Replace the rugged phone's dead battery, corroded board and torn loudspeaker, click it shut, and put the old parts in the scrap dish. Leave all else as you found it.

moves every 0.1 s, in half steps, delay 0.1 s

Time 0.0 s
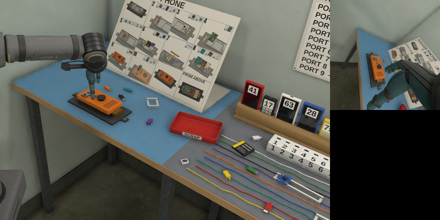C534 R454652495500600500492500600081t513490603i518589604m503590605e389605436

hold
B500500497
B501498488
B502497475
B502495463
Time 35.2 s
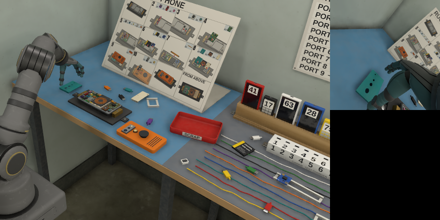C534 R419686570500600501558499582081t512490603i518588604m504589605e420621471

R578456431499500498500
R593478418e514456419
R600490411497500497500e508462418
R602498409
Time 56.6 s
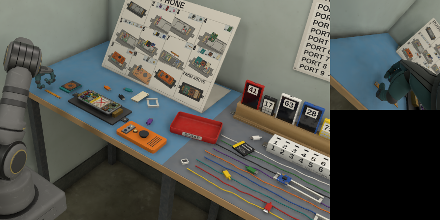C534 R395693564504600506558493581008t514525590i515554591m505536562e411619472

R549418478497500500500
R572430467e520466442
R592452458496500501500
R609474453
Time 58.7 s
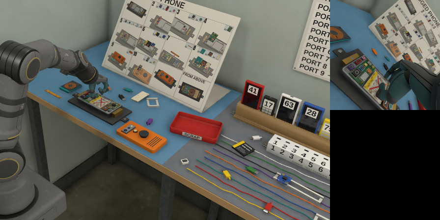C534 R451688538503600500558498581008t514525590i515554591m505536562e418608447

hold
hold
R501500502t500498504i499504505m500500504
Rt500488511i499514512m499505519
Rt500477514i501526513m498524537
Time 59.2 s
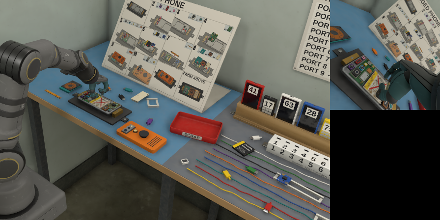C534 R451688539503600499558499581013t514522595i514559598m505536568e418608447

Rt500472509i503528507m498544537
Rt499476502i503518501m499544523
Rt498486499i503509499m500532507
Rt498493499i502504499m500516500
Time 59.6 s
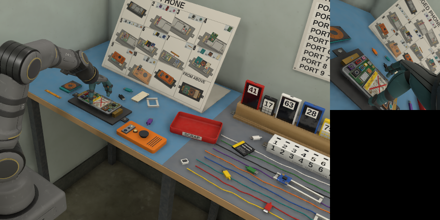C534 R451688539503600499558499581080t514492604i517587605m503582606e418608447

hold
Rt500499500
hold
Rt500504501i500492501m500494500
Rt500510501i500487501m500489500
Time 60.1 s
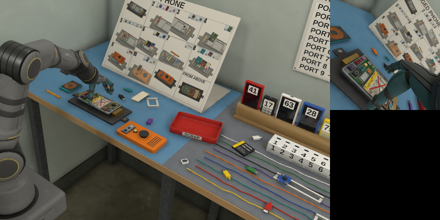C534 R451688539503600500558499581081t513490603i518587605m503588605e418608447

Rt500513501i500486500m500487500
Ri500488500m500488500
Rt500508499i500495500m500490500
Rt500505498i500495500m500495500
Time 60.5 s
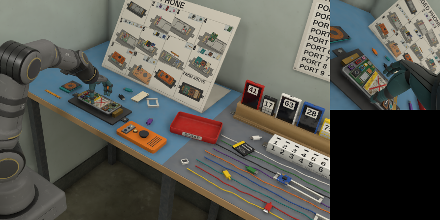C534 R451688539503600500558499581055t513504605i518571605m503572605e418608447

Rt500499500i500498500m500499500
Rt500506500i500493500m500496500
Rt500504500i500499500m500498500
Rt500507500i500497500
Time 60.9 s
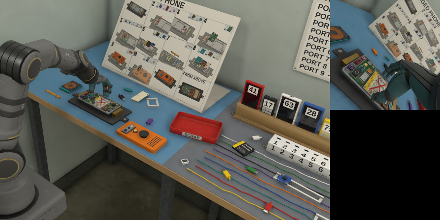C534 R451688539503600500558499581046t513508605i518567605m503568605e418608447

Rt500502500i500502500
hold
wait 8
R502502499
R502510499
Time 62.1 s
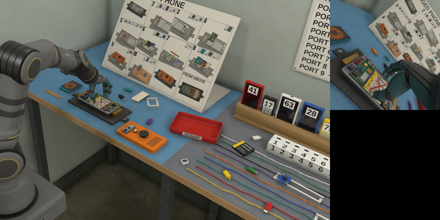C534 R451688539503600500558499581045t513510605i518568605m503569605e418608447

R500516497
R500518500
R500514500
hold
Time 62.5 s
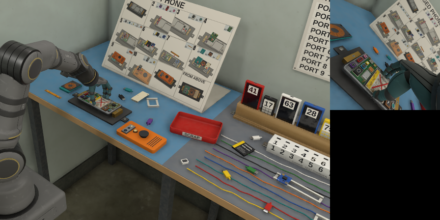C534 R451691539503600499558499581045t512510605i518568605m503569605e419608448

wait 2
Rt500505500i500495500m500495500
hold
Ri500495500
R502502499t501505500i500495500m501500500
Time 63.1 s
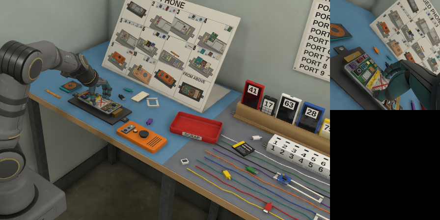C534 R451691539503600500558499581041t512512605i518565606m504567605e419608448

Ri500495500
Rt501501500i500499500m500499500
Rt501506499i500496499m500497499
Rt501511498i500492499m500495499
Rt501514498i500491499
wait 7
R503496500
R502488499
R503482500
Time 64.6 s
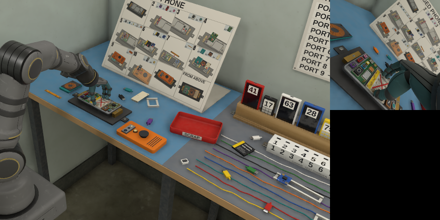C534 R451690538503600500558499581041t512513605i518565606m504568605e419608448

R500478500
R500484500
hold
hold
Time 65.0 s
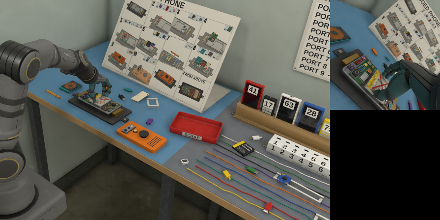C534 R451687538503600500558499581041t512513605i518565606m504568605e418608447

hold
R503492500
R503486500
R503484500
R500484500
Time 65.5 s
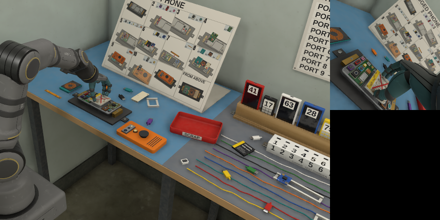C534 R451686538503600499558499581041t512513605i518565606m504568605e418608446

hold
R500494500
hold
hold
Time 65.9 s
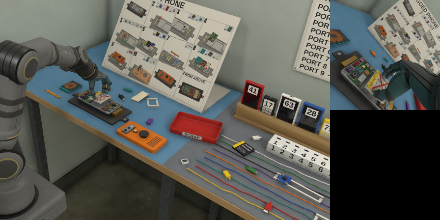C534 R451684539503600500558499581041t512513605i518565606m504568605e417607446

hold
B501497499
B502488500
B505476500
R506498498500500500500 B508463500
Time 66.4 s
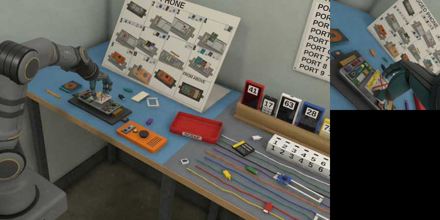C534 R453684537503600499558499581041t512513605i518565606m504568605e422608444

B510453501
R504500499 B511445501
B512440500
R502500499 B513438500
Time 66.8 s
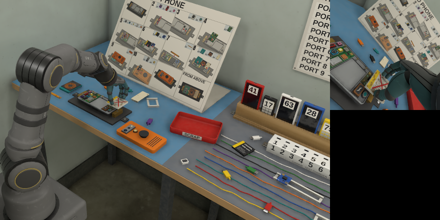C534 R474684528503600499558499581041t512513605i518565606m504568605e443608434

B513439501
B512443501
B510450501
B508460500
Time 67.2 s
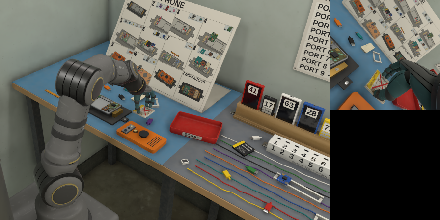C534 R498684518503600499558499581041t512513605i518565606m504568605e466608424

B506471500
B503483500
hold
hold
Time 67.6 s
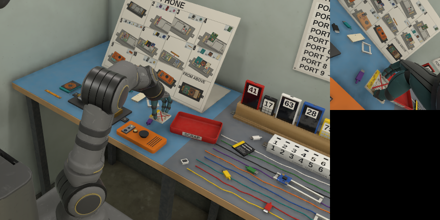C534 R508684513503600499558499581041t512513605i518565606m504568605e474608421

hold
hold
hold
hold
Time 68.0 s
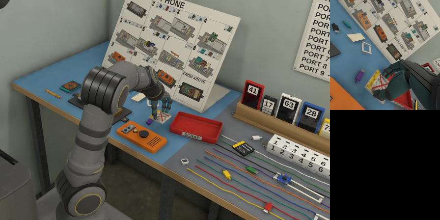C534 R507684513503600499558499581041t512513605i518565606m504568605e474608421

R513498500
R527498499500498500500
R549496497500496500500
R567494497500494500500
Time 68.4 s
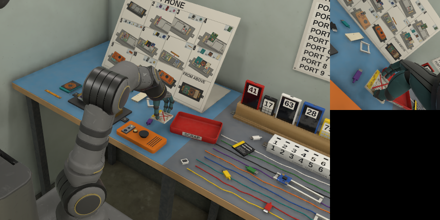C534 R511684513503600499557499582041t512513605i518565606m504568605e475608421

R591492495501492502500
R607492495501490502500
R620492493501488502500
R621492494500488500500
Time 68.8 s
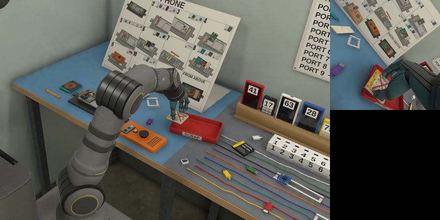C534 R528683513502600500552499585041t512513605i518565606m504568605e485611421

R613494493502490499500
R599498495502492499500
R576512495502494499500
R556526496500496500500
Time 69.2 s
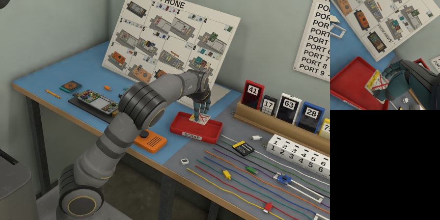C534 R545683512502600500548499588041t512513605i518565606m504568605e497618421

R532532498500496500500
R517530499
hold
R502510499
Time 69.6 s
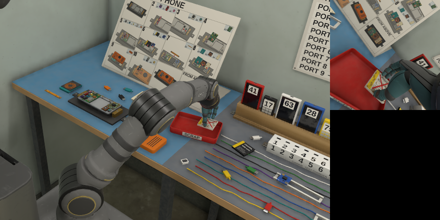C534 R549688511502600500546499589041t512513605i518565606m504568605e500621422

hold
hold
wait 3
R498498501
hold
